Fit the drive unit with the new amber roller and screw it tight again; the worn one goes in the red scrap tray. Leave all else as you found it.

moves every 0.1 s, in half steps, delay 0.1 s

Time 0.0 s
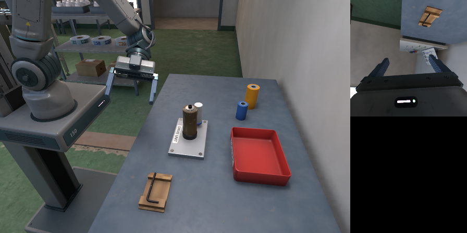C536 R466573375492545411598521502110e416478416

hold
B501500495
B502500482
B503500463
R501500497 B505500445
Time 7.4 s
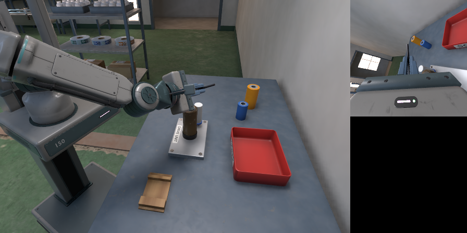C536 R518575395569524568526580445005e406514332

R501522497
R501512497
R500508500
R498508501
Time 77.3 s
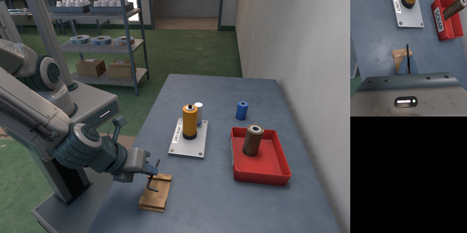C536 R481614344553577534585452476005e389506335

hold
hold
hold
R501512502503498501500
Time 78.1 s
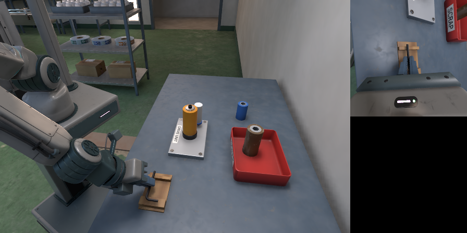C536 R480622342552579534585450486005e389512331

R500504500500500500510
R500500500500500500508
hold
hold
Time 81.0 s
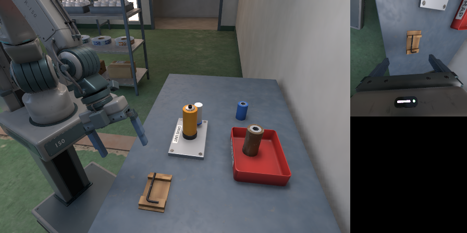C536 R465594348534591475594465500110e396473392

done
